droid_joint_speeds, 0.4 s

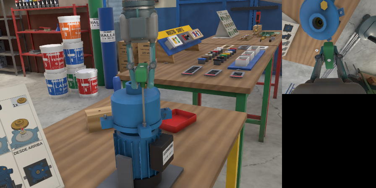R joints -17 103 155 155 1 -103 -99, 766 221 305, -2 2 -100, -90 -44 1, 20. Torso joints 613. Base. Camera 490 680 451, 50 -81 -31, -86 -51 -5

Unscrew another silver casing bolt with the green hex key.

[-0.02, 0.00, 0.006, 0.006, -0.05, -0.03, -1.97, 0.89, 0.000, 0.000, 0.000, 0.000]
